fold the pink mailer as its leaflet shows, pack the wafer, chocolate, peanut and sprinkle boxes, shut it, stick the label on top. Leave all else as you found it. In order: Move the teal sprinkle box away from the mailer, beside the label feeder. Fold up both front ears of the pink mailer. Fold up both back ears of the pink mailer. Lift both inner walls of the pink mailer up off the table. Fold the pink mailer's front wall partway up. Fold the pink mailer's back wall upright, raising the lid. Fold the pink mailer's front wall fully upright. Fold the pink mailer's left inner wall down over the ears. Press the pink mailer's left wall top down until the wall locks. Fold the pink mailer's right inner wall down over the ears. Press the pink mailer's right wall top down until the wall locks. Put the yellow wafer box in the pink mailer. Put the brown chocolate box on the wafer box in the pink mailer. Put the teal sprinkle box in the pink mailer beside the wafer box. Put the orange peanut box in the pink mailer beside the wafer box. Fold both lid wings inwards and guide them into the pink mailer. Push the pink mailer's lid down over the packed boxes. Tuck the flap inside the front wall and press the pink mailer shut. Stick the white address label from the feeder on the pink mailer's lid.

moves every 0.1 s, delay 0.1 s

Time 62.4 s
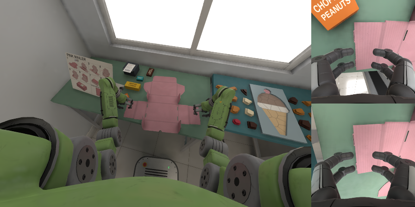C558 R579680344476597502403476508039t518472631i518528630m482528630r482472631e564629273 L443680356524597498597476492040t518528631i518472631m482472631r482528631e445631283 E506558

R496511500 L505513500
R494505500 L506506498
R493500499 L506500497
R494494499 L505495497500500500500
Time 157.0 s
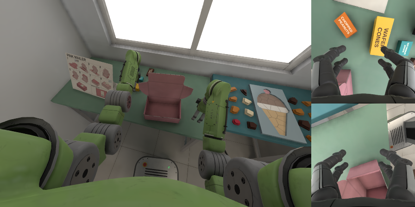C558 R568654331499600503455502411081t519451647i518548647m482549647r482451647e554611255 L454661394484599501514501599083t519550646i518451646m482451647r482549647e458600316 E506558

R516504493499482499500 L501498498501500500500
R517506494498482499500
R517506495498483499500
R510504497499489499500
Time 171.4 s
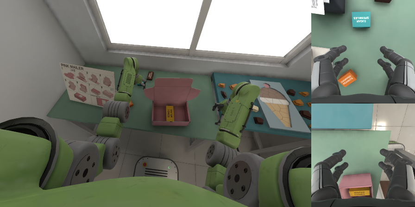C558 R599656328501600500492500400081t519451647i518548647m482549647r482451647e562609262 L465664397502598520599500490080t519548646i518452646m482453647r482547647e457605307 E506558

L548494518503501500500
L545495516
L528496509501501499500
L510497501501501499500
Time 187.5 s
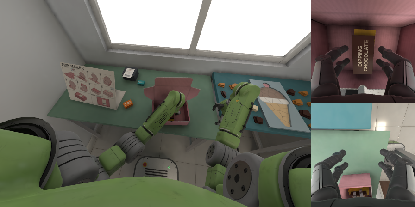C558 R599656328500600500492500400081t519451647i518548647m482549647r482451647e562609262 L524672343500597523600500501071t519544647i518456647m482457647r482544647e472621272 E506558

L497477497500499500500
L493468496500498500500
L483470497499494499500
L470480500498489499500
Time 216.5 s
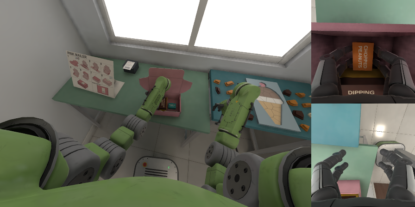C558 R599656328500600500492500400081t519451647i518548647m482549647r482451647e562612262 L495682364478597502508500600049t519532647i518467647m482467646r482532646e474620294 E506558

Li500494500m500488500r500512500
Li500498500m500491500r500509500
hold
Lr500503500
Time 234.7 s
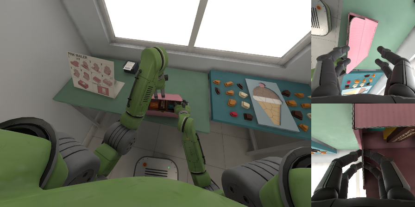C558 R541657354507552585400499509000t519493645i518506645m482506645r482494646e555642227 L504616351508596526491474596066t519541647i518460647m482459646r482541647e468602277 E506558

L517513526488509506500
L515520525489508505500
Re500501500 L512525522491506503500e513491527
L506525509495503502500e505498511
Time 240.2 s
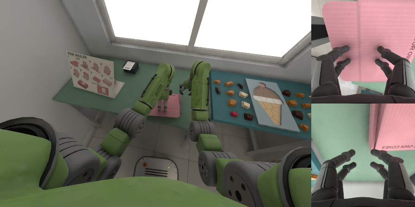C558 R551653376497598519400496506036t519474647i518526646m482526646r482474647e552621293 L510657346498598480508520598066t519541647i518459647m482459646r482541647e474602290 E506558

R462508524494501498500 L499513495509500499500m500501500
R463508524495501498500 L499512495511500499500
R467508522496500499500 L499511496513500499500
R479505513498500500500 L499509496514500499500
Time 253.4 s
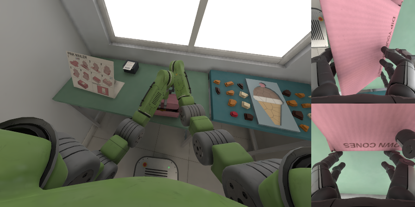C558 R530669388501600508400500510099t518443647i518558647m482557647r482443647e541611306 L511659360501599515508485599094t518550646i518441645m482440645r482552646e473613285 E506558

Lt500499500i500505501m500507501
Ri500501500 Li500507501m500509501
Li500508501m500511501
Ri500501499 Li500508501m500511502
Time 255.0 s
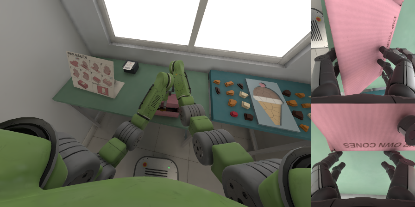C558 R530669387501600508400500510099t518442647i518558646m482557647r482443647e541611306 L510660358502598520510480598074t518545647i518455647m482455647r482545647e471614282 E506558

L498508490510501499500t500479497i500531493m500531494r500469494
Ri500499500 Lt500494499i500507499m500507499r500487498
L499505497501500500500t500509501i500485503m500485503r500503501
Lt500514502i500477504m500477504r500510501
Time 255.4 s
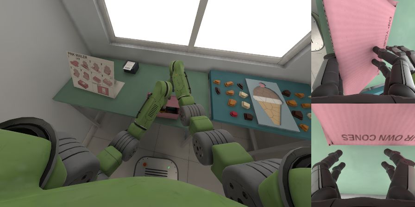C558 R530669388501600508400500510100t518442647i518558646m482557647r482443647e541611307 L510661357504595532511468594036t518531645i518479644m482478644r482531646e468620273 E506558

Lt500513502i500484502m500484502r500512502
Lt500508500i500492500m500492500
Lt500500499i500497500r500504500
Lt500500499i500496500m500497500r500503500
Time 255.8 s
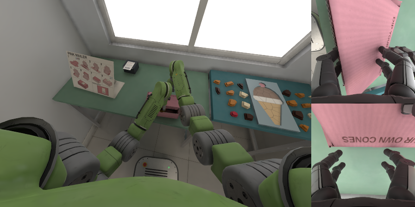C558 R530669388501600508400500510099t518442647i518558646m482557647r482443647e541611306 L510662356504595531511468594071t518545647i518458647m482457647r482543647e467620272 E506558

Lm500498500r500502499
hold
Lr500500499
Lr500499500
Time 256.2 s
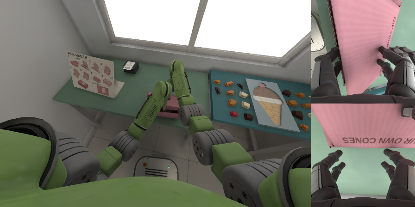C558 R530669388501600508400500510099t518442647i518558646m482557647r482443647e541611307 L510662356503595531511469594074t518544646i518454647m482453647r482545646e467620273 E506558

Lm500502500
Li500502500m500503500
Li500502499
L499500495498500500500t500506500i500495499m500497499r500506500
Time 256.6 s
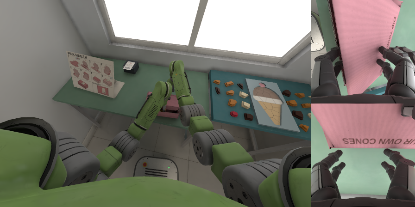C558 R530669388501600508400500510099t518442647i518558646m482557647r482443647e541611306 L510662356503595531511469594075t518544646i518454647m482453647r482545646e467620273 E506558

L498502488495501501500t500512500i500488499m500489499r500512500
L497502485493502501500t500514501i500485500m500486500r500514500
L497502487492501501500t500510500i500491500m500488500r500510500
L497502491492500501500t500504500i500493500m500489500r500505500
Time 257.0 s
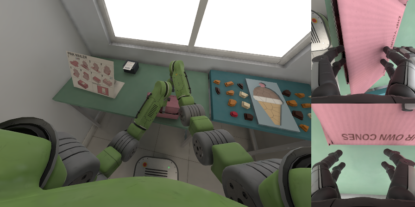C558 R530669388501600508400500510099t518442647i518558646m482557647r482443647e541611306 L509662351503597524513476596097t518558647i518445646m482445647r482557647e467619272 E506558

L498502494492500502500t500499500i500496500r500499500
L499502495493500501500m500494499
L500503496495500501500t500498500i500499500m500496499
L500506495t500496501i500502501
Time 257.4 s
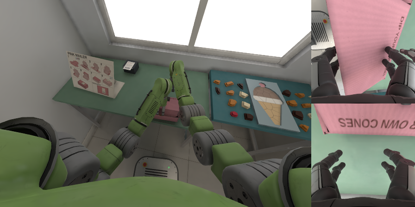C558 R530669388501600508400500510099t518442647i518558646m482557647r482443647e541611306 L508663349502599514513486598105t518560646i518439646m482437646r482560646e468617275 E506558

L500509495t500490501i500511502m500510502r500490502
L499511495500500500500t500488501i500514502m500515502r500486502
L499514495501500499500t500488501i500515502m500516503r500485502
L499515496t500490501i500514501m500514502r500486501
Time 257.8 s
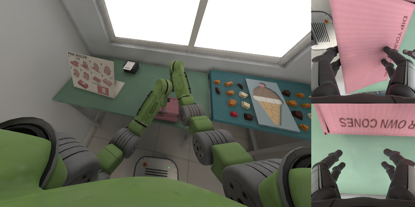C558 R530669388501600508400500510099t518442647i518558646m482557647r482443647e541611307 L509664348502599513513487598095t518554647i518443647m482442647r482556647e468617276 E506558

L499514498501500500500t500496500i500509501m500508501r500492500
Li500508501m500507501r500493501
Lt500495500i500509501m500508501r500491501
Lt500494500i500511501m500510501r500490501
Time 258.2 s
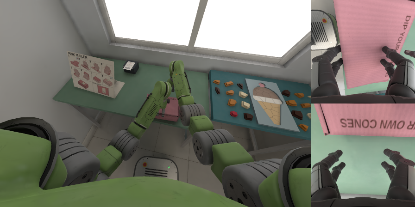C558 R530669388501600508400500510099t518442647i518558646m482557647r482443647e541611308 L509666348503599515512484598094t518553647i518443647m482442647r482556647e468619275 E506558

Lt500496500i500508501m500507501r500493501
Lt500498500i500505501m500505501r500496501
R501495499500501500500 L499502500t500500501i500503501m500502501r500498501
R501484497499503500500 L499490500t500501501i500501501m500501501r500500501
R501474496 L500478501t500501500m500499500
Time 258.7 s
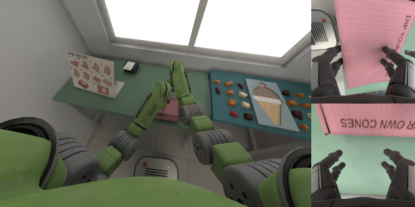C558 R530668388501600508401500510099t518442647i518558646m482557647r482443647e541611307 L508666348503599515513484598094t518553647i518443647m482442647r482556647e467619274 E506558

R500467496500501500500 L500471500i500501500m500501500
R499473496 L500476498t500504499i500499499m500500499r500502499
R499486497 L500488497
R500497498
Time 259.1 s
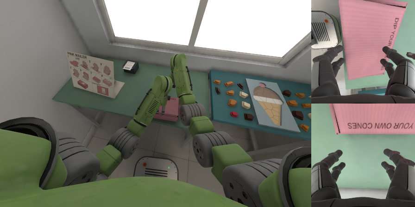C558 R530657386501600507401500513099t518442647i518557646m482557647r482443647e541609306 L508656347502599514512485598095t518555647i518444647m482443647r482556647e468614274 E506558

Lt500501500
hold
hold
hold
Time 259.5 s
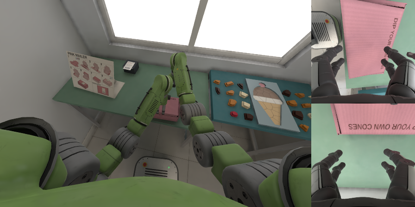C558 R530656386501600507401500513099t518442647i518557646m482557647r482443647e541609307 L508655347502599514513486598099t518558646i518442646m482442647r482557647e468614275 E506558

hold
hold
R500499499
hold
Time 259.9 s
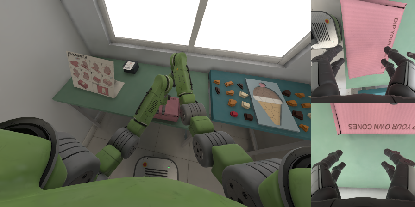C558 R530656386501600507401500513099t518442647i518557646m482557647r482443647e541609307 L508655347502599514513486598099t518558646i518442646m482442647r482557647e468614275 E506558

hold
L501499509505502500500
L502500517510503499500
L502504512508502499500
L500509504
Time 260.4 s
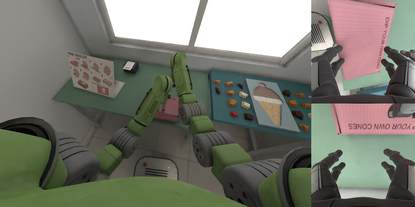C558 R530656386501600507401500513099t518442647i518557646m482557647r482443647e541609307 L509656352503597522515477596099t518558646i518442646m482442647r482557647e468616275 E506558

L500511500
L499513499m500501500
L499512499
L500511499
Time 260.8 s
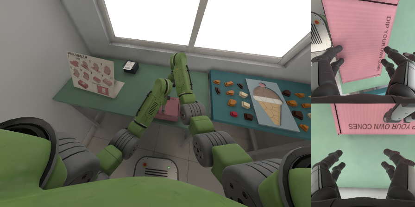C558 R530656386501600507401500513099t518442647i518557646m482557647r482443647e541609307 L509661353503597523515477596099t518558646i518442646m482442646r482557647e468618274 E506558

L500506499
Lm500502501
hold
Lm500502501
hold
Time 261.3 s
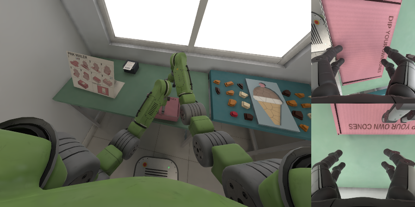C558 R530656386501600507401500513099t518442647i518557646m482557647r482443647e541609307 L509662353503597523515477596099t518558646i518443646m482442646r482557647e468619274 E506558

Li500500501m500502501
L500501499
L500492499
L500482499m500502501
L500475499m500499500
L500476499
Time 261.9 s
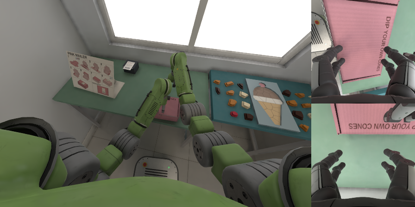C558 R530656386501600507401500513099t518442647i518557646m482557647r482443647e541609307 L509659353503597523515477596099t518558646i518442647m482444647r482557647e468618274 E506558

L500485499i500500499
hold
hold
hold
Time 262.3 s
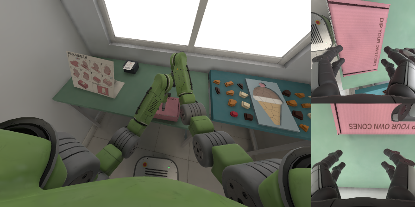C558 R530656386501600507401500513099t518442647i518557646m482557647r482443647e541609307 L509652353503597524515476596099t518558646i518443646m482443647r482557647e469615275 E506558

hold
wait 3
R501499501504495496500t500506500i500494500m500495500r500505500 L478501492497499500500t500494500i500507500m500505499r500494500
R501500503508490492500t500511500i500488500m500489500r500510500 L457503486494498500500t500488500i500512500m500510499r500489500
R500500502509488490500t500511500i500487500m500488500r500511500 L449504483493498500500t500488500i500513500m500511500r500488500
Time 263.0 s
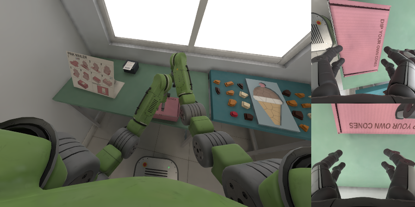C558 R530656387503600509400502510097t518443647i518556646m482556647r482444647e540609306 L505653351503598522515478596097t518557646i518444646m482444647r482556647e466615274 E506558

R500499502510488489500t500508500i500487500m500488500r500511500 L449504483493498501500i500513500m500513500r500488500
R501500503510488489500i500487500m500488500r500511500 L450504483493498502500t500496500i500513500m500513500r500488500
R503501503510488490500t500504500i500488500m500488500r500511500 L451505484493498502500t500497500i500512500m500512500r500488500
R503501504510488490500t500505500i500488500m500488500r500512500 L451505484493498502500t500495500i500512500m500512500r500488500
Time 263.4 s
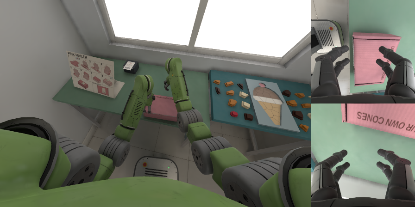C558 R531656389515596525402518493070t518455647i518541646m482542647r482457647e538615300 L484655344502599512512488599069t518545646i518459646m482458646r482542647e459615267 E506558

R502501503510488490500t500507500i500495500m500495500r500511500 L452505484493498502500t500493500i500512500m500512500r500488500
R502500503509488490500t500511500i500495500m500495500r500505500 L461503487494498501500t500488500i500512500m500512500r500488500e494498494
R502500503509488489500t500505500i500499500m500498500e499509493 L472502490495499501500t500488500i500512500m500512500r500488500e496503499
R502501503509489488500t500507498i500487497m500486497r500512497 L485501495t500488500i500511500m500512500r500488500
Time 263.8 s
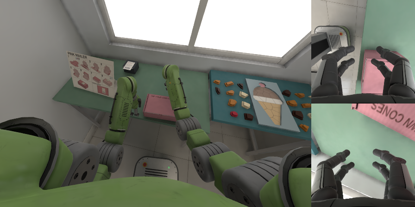C558 R532656392522588542408534479052t518463647i518531646m482532647r482469647e538622293 L464657337501600503509497600047t518537646i518474646m482472646r482528647e454613261 E506558

R503501503510489488500t500502500i500499500m500498500r500502500 Lt500488500i500511500m500512500r500488500
R503502503509490488500t500504499i500496499m500495499r500505499 Lt500488500i500505500m500507500r500495500
R503501504509490488500t500513498i500486497m500486496r500514496 Lt500488500i500505500m500505500r500495500
R502500503508491487500t500502501i500503501m500503501r500497501 Lt500498500i500504499m500504499r500495499
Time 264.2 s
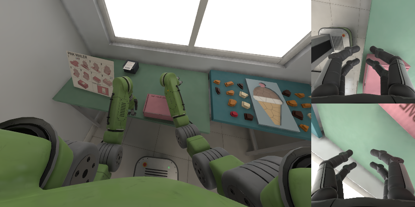C558 R533657394529576558420553470041t518468646i518526646m482526646r482474646e538627286 L460657336501600500509500600020t518521647i518486646m482485647r482515647e454614261 E506558

R502501503508491486500t500499501r500494501 Lt500491496i500518493m500518493r500481493
R502501503508491486500 Lt500496500i500501500m500502500r500498500
R503501503508492486500 Lt500492498i500507497m500508497r500492497
R503501504508492485500m500502500 Lt500486494i500516492m500519490r500481490
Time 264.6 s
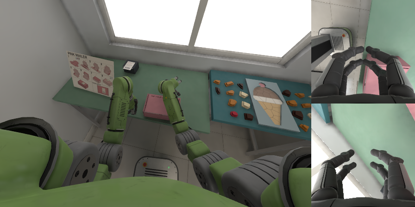C558 R534657397534562571438571468040t518471647i518527646m482527647r482473646e538631280 L460657336500600500509500600000t518512645i518496643m482493644r482506644e454614262 E506558

R503502504508491485500 Lt500500501i500495502m500496501r500504501
R503501503508491486500 Lm500495502r500506502
R504501502508492486500 Lt500503502
R506500499508493485500
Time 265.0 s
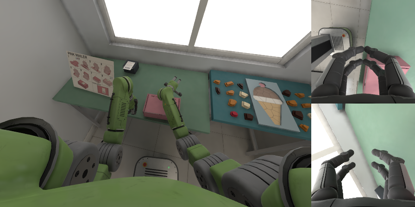C558 R535657399536545582459586470042t518471647i518528647m482529647r482471646e539634275 L460657336500600500509500600001t518510646i518493645m482492645r482508645e454614261 E506558

R508500496508494486500
R506499496505496491500
hold
hold
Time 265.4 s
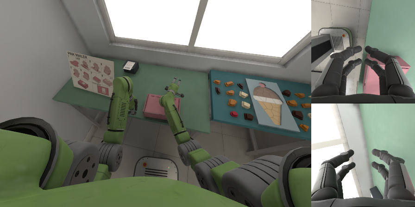C558 R538657399535530589478595477042t518471647i518529647m482529647r482471646e541637270 L460657336500600500509500600006t518511646i518489646m482490646r482511646e454614262 E506558

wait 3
R501499499
hold
R501499500
hold
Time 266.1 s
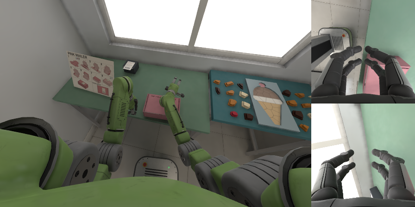C558 R538657399535530589479595477042t518471647i518529647m482529647r482471646e542637270 L460657336500600500509500600006t518511646i518489646m482490646r482511646e454614262 E506558

hold
B501500501
B505502508
B513506521
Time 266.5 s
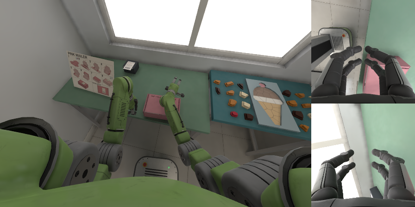C558 R538657399535530589479595477042t518471647i518529647m482529647r482471646e542637270 L460657336500600500509500600006t518511646i518489646m482490646r482511646e454614262 E506558

B522510537
B530514550
B537518561
B541520567
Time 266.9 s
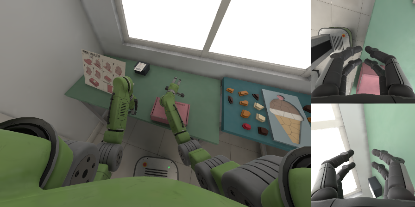C558 R538656400535529589478595477042t518471647i518529647m482529647r482471646e542637269 L460657337500600500509500600006t518511646i518489646m482489646r482511646e455614262 E506558

R498500500 B542521569
B541521568
B538519564
B533516556
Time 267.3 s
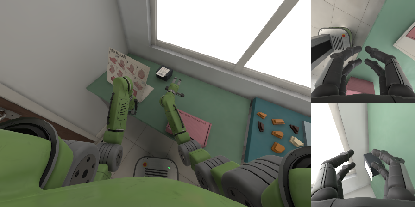C558 R538657398535530589478595477042t518471647i518529647m482529647r482471646e543637266 L460657336500600500509500600006t518511646i518489646m482489646r482511646e455614259 E506558

B526513545
B518509532
B509504516
hold
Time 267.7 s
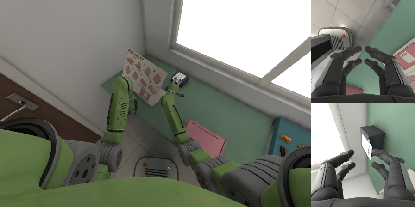C558 R538657398535530589479595477042t518471647i518529647m482529647r482471646e543637268 L461657335501600500509500600006t518511646i518489646m482489646r482511646e455614259 E506558

hold
hold
L500500500
hold
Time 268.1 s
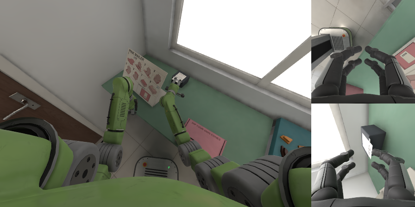C558 R538656399535529589478595477042t518471647i518529647m482529647r482471646e541637271 L460657336500600500509500600006t518511646i518489646m482489646r482511646e453614262 E506558

hold
hold
hold
hold
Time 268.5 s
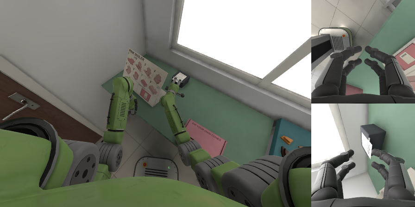C558 R538657399535530589479595477042t518471647i518529647m482529647r482471646e542637270 L461657336500600500509500600006t518511646i518489646m482489646r482511646e454614261 E506558

hold
hold
hold
hold
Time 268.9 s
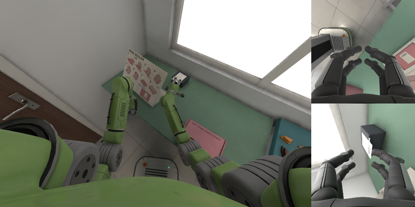C558 R538657399535530589479595477042t518471647i518529647m482529647r482471646e541637270 L460657336500600500509500600006t518511646i518489646m482489646r482511646e454614262 E506558

hold
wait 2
R504512507500499500500t500503500i500497500m500497500r500502500
R508525514500497500500t500505500i500495500m500495500r500504500
R508526517500497500500t500505500m500495500r500504500
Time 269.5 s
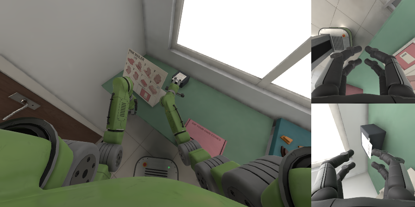C558 R539659400535530589479595477041t518471647i518528647m482529647r482471646e542637272 L460657336500600500509500600006t518511646i518489646m482489646r482511646e454614262 E506558

R507520517500498500500t500505500i500495500m500495500r500504500
R506512517t500505500i500495500m500495500r500504500
R506506516500499500500t500505500i500495500m500495500r500504500
R504502512t500505500i500495500m500495500r500504500
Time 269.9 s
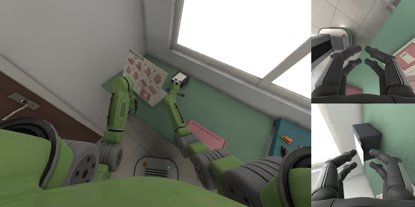C558 R541668408532529590480595476028t518478647i518522647m482523647r482476646e541635278 L460657336500600500509500600006t518511646i518489646m482489646r482511646e454614261 E506558

R502500508t500505500i500495500m500495500r500504500
R501500504t500505500i500495500m500495500r500504500
Rt500505500i500495500m500495500r500504500
Rt500505500i500495500m500495500r500504500
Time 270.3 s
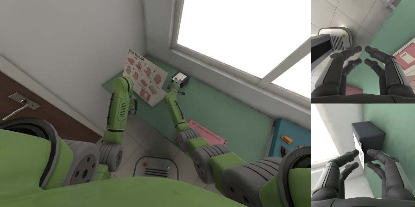C558 R543669413531529590480595476016t518484647i518516647m482517647r482481646e541632283 L460657336500600500509500600006t518511646i518489646m482489646r482511646e454614261 E506558

Rt500505500i500495500m500495500r500504500
Rt500505500i500495500m500495500r500504500
Rt500505500i500495500m500495500r500504500
Rt500505500i500495500m500494500r500504500
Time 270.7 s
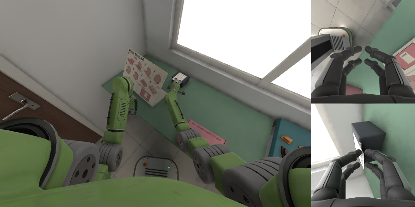C558 R543669413531530590480595476004t518490647i518511647m482511647r482485646e541632283 L460657336500600500509500600006t518511646i518489646m482489646r482511646e454614261 E506558

Rt500499500i500495500m500494500r500504500
Ri500496500m500499500r500504501
Rt500499499m500500499r500504500
R501499500r500505500
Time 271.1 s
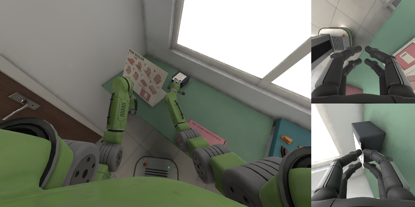C558 R542669413531530590480595476000t518490647i518506647m482507647r482490647e541632283 L460657336500600500509500600006t518511646i518489646m482489646r482511646e454614261 E506558

Rt500502499i500498499m500497499r500502499
R501498499t500507498i500492497m500491497r500507497
R500495496t500511496i500486493m500484494r500512494 L497499498500499500500
R499491493t500512494i500483491m500483492r500515492 L495499497
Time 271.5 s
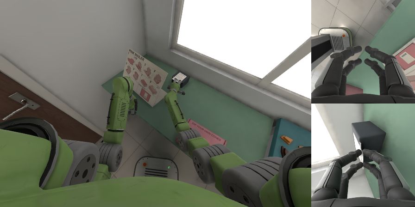C558 R543669413531530590480595476000t518491647i518505647m482506646r482493646e541632283 L460657336500600500509500600006t518511646i518489646m482489646r482511646e454614261 E506558

R499488490t500511495i500482490m500488494r500511494 L497499497
R498485488t500511495i500482491m500485492r500514493
R498481489
R497479490 L500500499
